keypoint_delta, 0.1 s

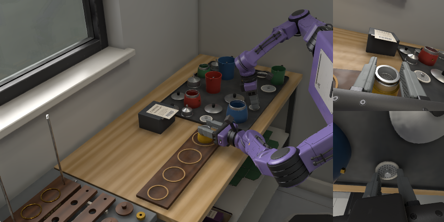R 353 912 1512, 26 97 -5, 21 0 98, 32. L 111 865 1279, -74 8 67, 67 -8 74, 43. Camera 940, -2 52 85, 100 5 0

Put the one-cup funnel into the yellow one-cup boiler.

R500500500507500531493500469 L500500500523498526477503474
